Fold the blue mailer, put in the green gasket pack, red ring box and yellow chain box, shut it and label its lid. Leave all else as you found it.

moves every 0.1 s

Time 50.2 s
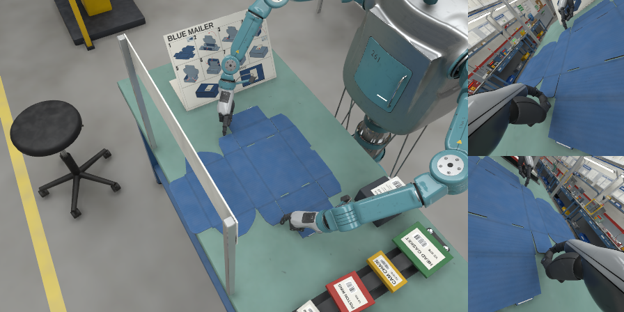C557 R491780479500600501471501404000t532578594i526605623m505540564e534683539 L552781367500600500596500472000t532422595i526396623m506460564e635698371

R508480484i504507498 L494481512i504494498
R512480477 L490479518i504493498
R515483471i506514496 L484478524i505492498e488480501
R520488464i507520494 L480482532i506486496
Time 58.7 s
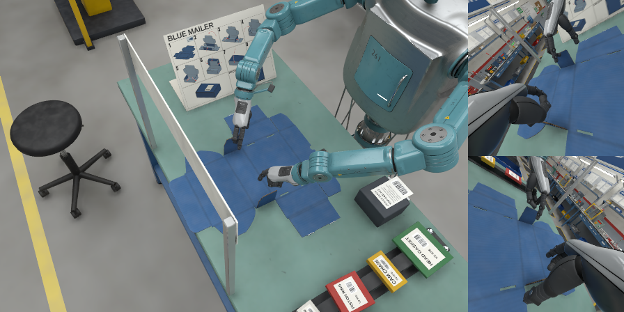C557 R506762451500600500471500404083t519500626i522607624m504589626e541708540 L534763396500600500596500471000t532422595i529390621m506460564e620681378

Rm500525501
Rm500512499
hold
hold
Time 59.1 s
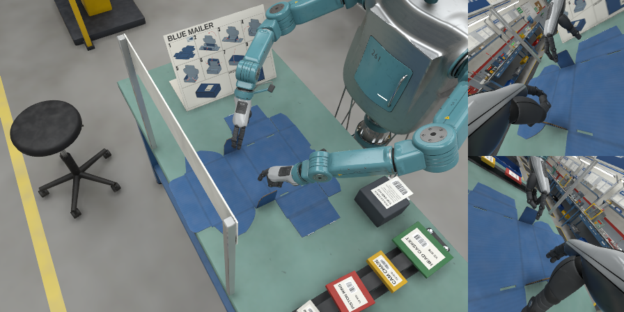C557 R506762451500600500471500404096t515488623i521606624m504606626e541708540 L534763396500600500596500471000t532422595i529390621m506460564e620681378

Le501504499
Le505512497
Le508518496
Le508520497
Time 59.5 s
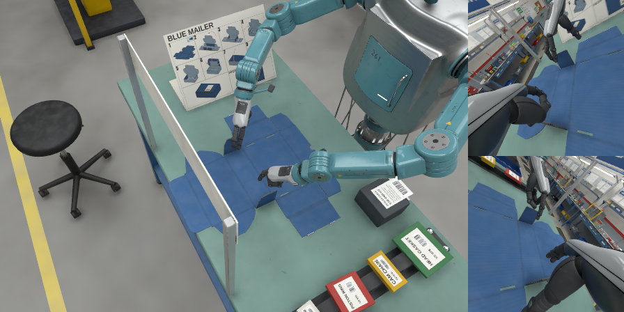C557 R506762451500600500471500404096t515488623i521606624m504606626e541708540 L534763396500600500596500471000t532422595i529390621m506460564e621686377

Le508521498
Le508521499
Le507522501
Le506522503
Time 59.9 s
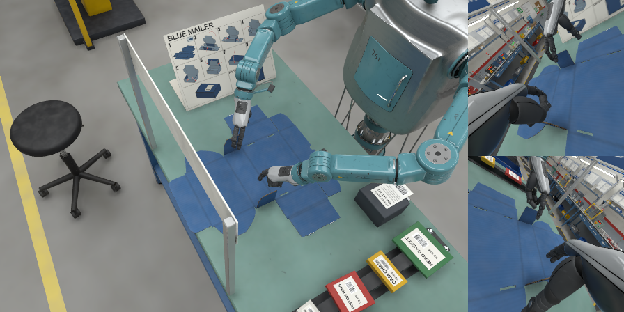C557 R506762451500600500471500404096t515488623i521606624m504606626e541708540 L534763396500600500596500471000t532422595i529390621m506460564e625695377

Le505521504
Le503516503
hold
hold
